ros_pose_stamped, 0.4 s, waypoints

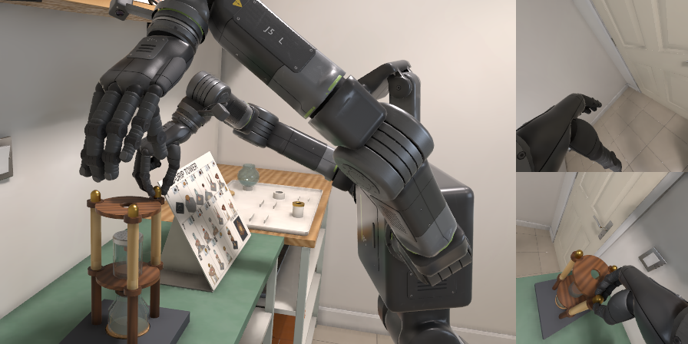R 552 37 307, 3 1 -100, 89 46 3, 10, tips 16 34 124, 24 60 125, 6 57 126, -10 43 56, -22 42 51. L 520 483 467, 0 0 -100, -47 -88 0, 96, tips 15 12 123, 21 -106 124, 4 -106 125, -13 -107 122, -28 -104 102. Base. Camera 404 1073 597, -5 -97 -23, -100 4 6
right_pose: {position: {x: 0.5518, y: 0.0368, z: 0.3065}, orientation: {x: 0.519, y: 0.855, z: 0.012, w: 0.013}}
right_gripper: {position: 0.0098}
right_thumb: {thumb_x: 0.0158, thumb_y: 0.0337, thumb_z: 0.1243}
right_index: {index_x: 0.0236, index_y: 0.0600, index_z: 0.1253}
right_middle: {middle_x: 0.0064, middle_y: 0.0569, middle_z: 0.1255}
right_ring: {ring_x: -0.0104, ring_y: 0.0428, ring_z: 0.0559}
right_little: {little_x: -0.0219, little_y: 0.0417, little_z: 0.0512}
left_pose: {position: {x: 0.5197, y: 0.4826, z: 0.4666}, orientation: {x: -0.970, y: 0.244, z: -0.001, w: 0.001}}
left_gripper: {position: 0.0960}
left_thumb: {thumb_x: 0.0151, thumb_y: 0.0120, thumb_z: 0.1231}
left_index: {index_x: 0.0211, index_y: -0.1057, index_z: 0.1242}
left_middle: {middle_x: 0.0040, middle_y: -0.1062, middle_z: 0.1253}
left_ring: {ring_x: -0.0125, ring_y: -0.1069, ring_z: 0.1216}
left_little: {little_x: -0.0281, little_y: -0.1044, little_z: 0.1022}
base: {forward: 0.0000, left: 0.0000, turn_left: 0.000}

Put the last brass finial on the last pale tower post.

right_pose: {position: {x: 0.5518, y: 0.0364, z: 0.3014}, orientation: {x: 0.523, y: 0.852, z: 0.014, w: 0.015}}
right_gripper: {position: 0.0000}
right_thumb: {thumb_x: 0.0171, thumb_y: 0.0460, thumb_z: 0.1208}
right_index: {index_x: 0.0220, index_y: 0.0523, index_z: 0.1229}
right_middle: {middle_x: 0.0063, middle_y: 0.0522, middle_z: 0.1233}
right_ring: {ring_x: -0.0097, ring_y: 0.0431, ring_z: 0.0556}
right_little: {little_x: -0.0212, little_y: 0.0406, little_z: 0.0522}
left_pose: {position: {x: 0.5198, y: 0.4825, z: 0.4664}, orientation: {x: -0.970, y: 0.244, z: -0.001, w: 0.002}}
base: {forward: 0.0001, left: 0.0002, turn_left: 0.000}
